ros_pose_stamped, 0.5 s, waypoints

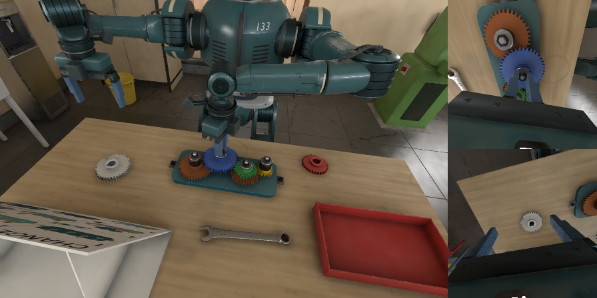R 366 -347 182, 0 0 -100, -1 100 0, 110. L 391 -10 80, 0 0 -100, -94 34 0, 16. Base. Camera 822 56 502, -71 -10 -69, -16 99 3
right_pose: {position: {x: 0.3660, y: -0.3467, z: 0.1820}, orientation: {x: 0.004, y: -1.000, z: 0.002, w: 0.002}}
right_gripper: {position: 0.1100}
left_pose: {position: {x: 0.3907, y: -0.0104, z: 0.0804}, orientation: {x: 0.576, y: -0.817, z: -0.002, w: 0.000}}
left_gripper: {position: 0.0160}
base: {forward: 0.0000, left: 0.0000, turn_left: 0.000}

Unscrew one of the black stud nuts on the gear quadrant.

right_pose: {position: {x: 0.3660, y: -0.3469, z: 0.1819}, orientation: {x: 0.004, y: -1.000, z: 0.002, w: 0.002}}
left_pose: {position: {x: 0.3909, y: -0.0111, z: 0.0806}, orientation: {x: 0.924, y: -0.382, z: -0.002, w: 0.000}}
left_gripper: {position: 0.0101}
base: {forward: -0.0002, left: 0.0001, turn_left: 0.000}
